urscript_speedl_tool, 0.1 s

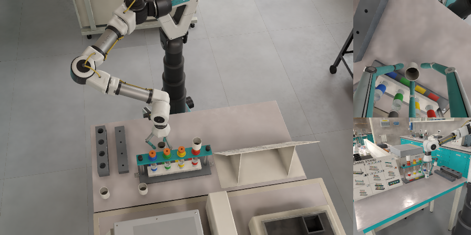R -61 1563 876, 0 100 0, 98 0 19, 56, tips 0 -34 199, 30 17 200, -30 17 199. Base. Camera 1624, 1 83 56, 100 -1 0

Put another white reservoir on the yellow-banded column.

speedl(in_tool([0.000, 0.000, 0.000, 0.00, 0.00, 0.00]), a=5)
rq_move(182)
set_thumb([0.000, 0.026, 0.000])
set_index([-0.026, -0.016, 0.000])
set_middle([0.021, -0.016, 0.000])
set_base([0.000, 0.000, 0.00])
